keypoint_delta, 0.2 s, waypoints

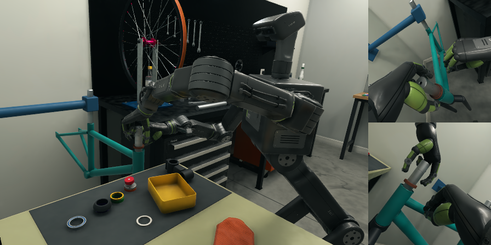R -156 397 983, -61 69 -38, -60 -72 -36, 0, tips 14 41 124, 21 51 126, 4 50 125, -12 51 122, -28 53 109. L -152 341 896, 6 99 8, 84 0 -54, 56, tips 15 -11 124, 24 -82 126, 6 -82 125, -10 -41 66, -21 -39 60. Base. Camera 414, 2 28 96, 100 -6 0

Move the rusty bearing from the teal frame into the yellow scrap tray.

R500500500t500502499i499497499m500499500r500500500l500501500 L508501512481502490497501480t500489499i499507499m500503499r500500499l500500499 B500500500
